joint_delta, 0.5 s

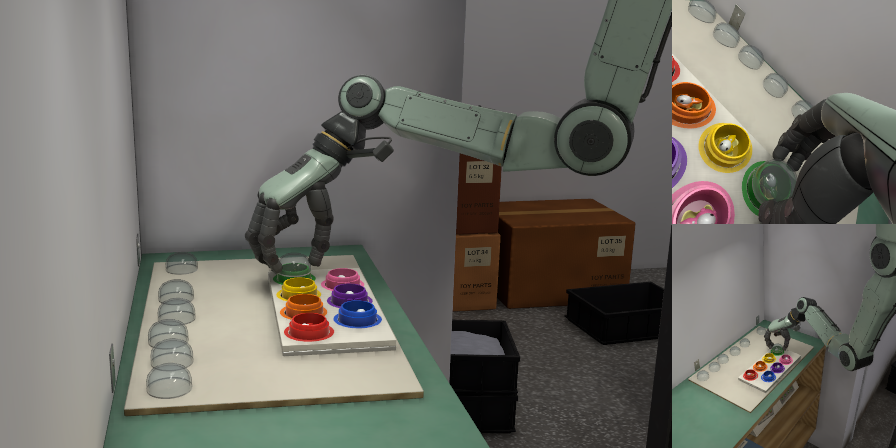R joints 43 6 95 25 -74 -44, 513 -268 59, 0 0 -100, 100 0 0, 46, tips 20 23 149, 31 87 150, 8 87 149, -13 51 67. Torso joints 796. Base. Camera 906 919 464, -35 -90 -27, -93 36 1

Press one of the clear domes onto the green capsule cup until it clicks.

R500500499499500500515t500494500i499510500m500510500r500497509 B500500500
